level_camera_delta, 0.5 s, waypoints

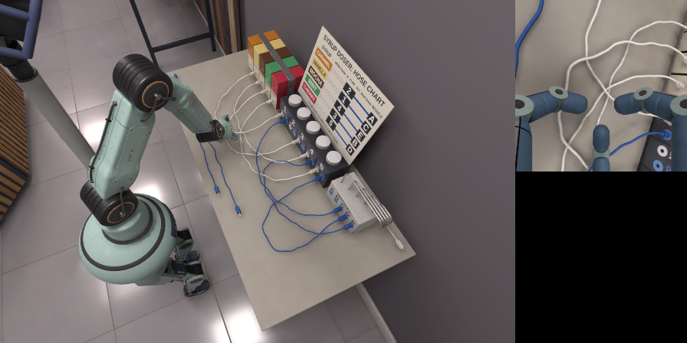R -131 999 767, 16 78 61, 88 -39 26, 31, tips 0 -24 133, 20 11 132, -21 12 132. Base. Camera 1086, 0 87 49, 100 1 0

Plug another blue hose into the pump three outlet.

R353506640502447510501t500499500i500500500m500500500 B500500500
